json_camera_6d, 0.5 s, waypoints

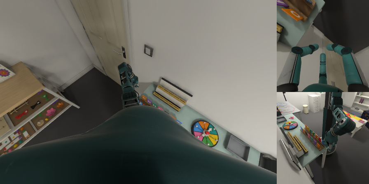R -50 -64 875, -2 35 94, -89 -44 14, 26, tips 0 -23 153, 18 10 153, -18 10 153. Base. Camera 1717, 0 -47 -89
{"arm": {"position": [-0.050, -0.064, 0.875], "rotation": [-0.461, 0.828, -0.319, -0.887, -0.438, 0.144], "gripper": 0.026, "thumb": [0.000, -0.023, 0.153], "index": [0.018, 0.010, 0.153], "middle": [-0.018, 0.010, 0.153]}, "base": [0.000, 0.000, 0.000]}

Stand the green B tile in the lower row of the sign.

{"arm": {"position": [0.044, -0.004, 0.838], "rotation": [-0.295, 0.893, -0.340, -0.955, -0.280, 0.095], "gripper": 0.021, "thumb": [0.000, -0.020, 0.153], "index": [0.017, 0.010, 0.153], "middle": [-0.017, 0.010, 0.153]}, "base": [0.000, 0.000, 0.000]}
